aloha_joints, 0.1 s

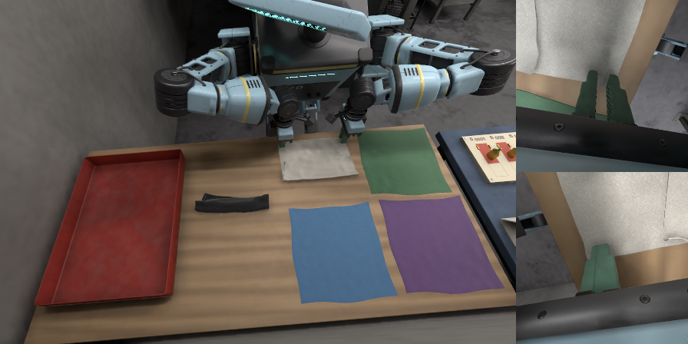R joints 146 32 -108 138 -80 72 11, 323 -108 870, -1 0 -100, 100 1 -1, 0. L joints 143 35 -105 140 -82 75 13, 321 119 871, 1 -1 -100, -100 -1 0, 13. Torso joints 326. Base. Camera 862 -209 1597, -51 0 -86, 7 100 -4
[2.487, 0.610, -1.828, 2.444, -1.430, 1.314, 0.222, 0.12, 2.548, 0.551, -1.888, 2.412, -1.395, 1.250, 0.198, 0.00, 0.326, 0.000, 0.000, 0.000]

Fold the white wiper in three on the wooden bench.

[2.486, 0.613, -1.828, 2.441, -1.430, 1.315, 0.216, 0.37, 2.549, 0.553, -1.886, 2.409, -1.392, 1.252, 0.193, 0.36, 0.326, 0.000, 0.000, 0.000]
